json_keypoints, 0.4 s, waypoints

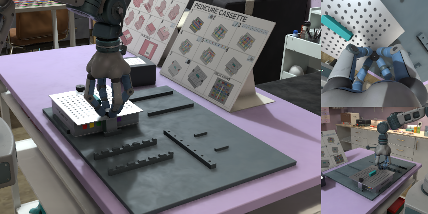R 422 -21 82, 0 0 -100, -5 -100 0, 22, tips 0 -21 157, 21 0 157, 0 21 157, -20 0 157. Base. Camera -19 -1006 544, 48 79 -39, 86 -51 2
{"arm": {"points": [422.0, -20.7, 202.1, 422.7, 0.1, 82.0, 420.4, -42.0, 82.1], "thumb": [0.0, -20.6, 157.3], "index": [20.8, 0.0, 157.3], "middle": [0.0, 20.6, 157.4], "ring": [-20.4, 0.0, 157.5]}, "base": [0.0, 0.0, 0.000]}

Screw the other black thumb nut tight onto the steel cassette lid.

{"arm": {"points": [421.8, -21.1, 202.6, 437.9, -9.3, 82.6, 405.5, -32.5, 82.6], "thumb": [0.0, -20.5, 156.8], "index": [20.2, 0.0, 156.7], "middle": [0.0, 20.1, 156.9], "ring": [-20.0, 0.0, 157.0]}, "base": [0.1, 0.0, 0.000]}
